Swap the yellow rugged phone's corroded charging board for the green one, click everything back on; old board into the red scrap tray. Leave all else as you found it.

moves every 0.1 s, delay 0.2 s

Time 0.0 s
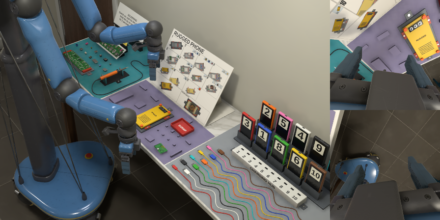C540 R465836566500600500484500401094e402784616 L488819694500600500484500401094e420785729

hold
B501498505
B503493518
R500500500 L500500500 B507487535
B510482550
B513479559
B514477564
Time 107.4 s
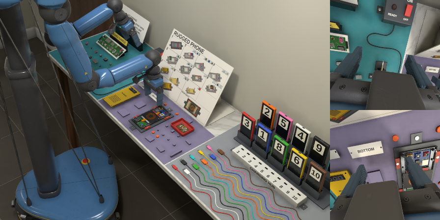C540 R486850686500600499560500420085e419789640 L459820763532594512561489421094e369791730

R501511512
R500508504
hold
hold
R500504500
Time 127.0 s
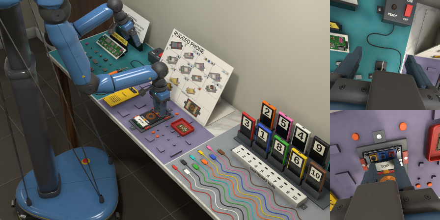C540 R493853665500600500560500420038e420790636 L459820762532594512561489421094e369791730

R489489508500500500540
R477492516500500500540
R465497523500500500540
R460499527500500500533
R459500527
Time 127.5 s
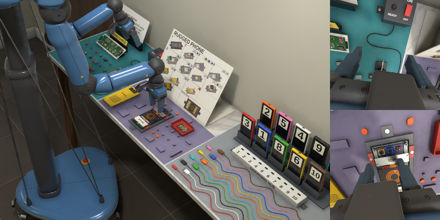C540 R488850669500600500560500420059e416791635 L459820762532594512561489421094e369791730

R459500527
R460500527
R460500528
R460501527
R464501524
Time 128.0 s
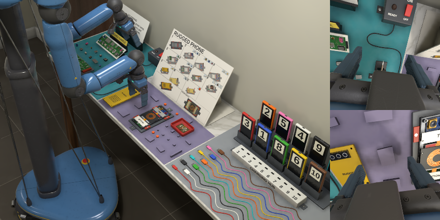C540 R466850685500600499560499420092e406792632 L459820762532594512561489421094e369791730

R470502521
R480505515
R488507508
R495505503
hold
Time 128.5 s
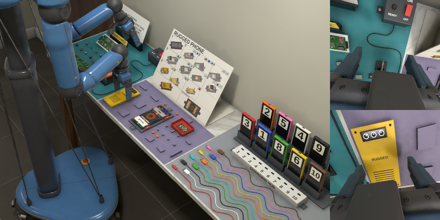C540 R448851697500600500560499420092e403792631 L458820762532594512561489421094e369791730

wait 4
R499500500
hold
R499499500
hold
hold
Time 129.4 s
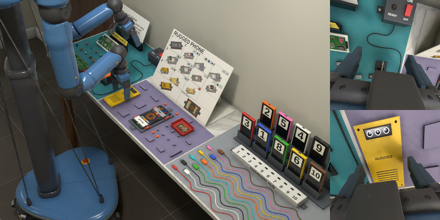C540 R447853698500600500560500420092e403792631 L459820762532594512561489421094e369791730

R500506500
R500510500
R500509500
R500506500
R500503500
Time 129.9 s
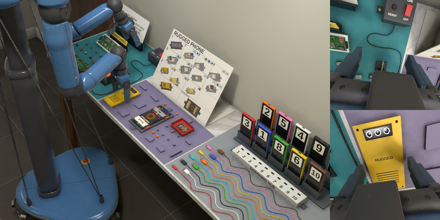C540 R446855698500600500560500420092e403792631 L459820762532594512561489421094e369791730

hold
hold
R500500500500500500460
R500500500500500500460
R500500500500500500460
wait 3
R500499500500500500460
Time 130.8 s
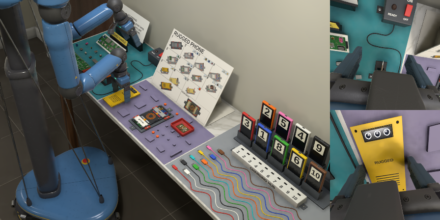C540 R447856698500600500560500420092e403792631 L459820762532594512561489421094e369791730

R500499500500500500490
R500498499500500500490
R501491498500500500490
R505485494
R516486484
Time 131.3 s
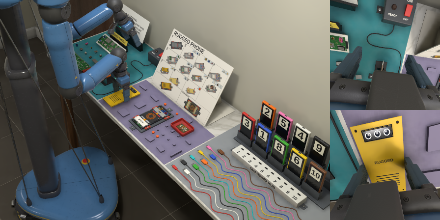C540 R447856698500600500560500420079e403792631 L459820762532594512561489421094e369791730

R526491473
R532496467
R533499466
R533500465
R534500465
